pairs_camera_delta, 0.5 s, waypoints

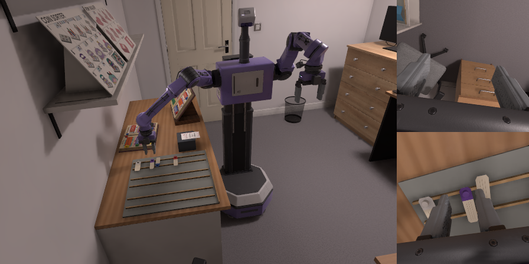R -280 114 1446, 8 86 50, 100 -8 -1, 38. L 496 -153 1120, 8 86 51, 99 -13 7, 94. Base. Camera 884, -8 -86 -51

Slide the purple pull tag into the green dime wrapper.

R: position x=+3 y=+3 z=-3 rotation rx=-0.3 ry=-4.1 rz=-2.4 | L: position x=+0 y=+0 z=+0 | base forward=+0 left=+0 turn_left=+0.0
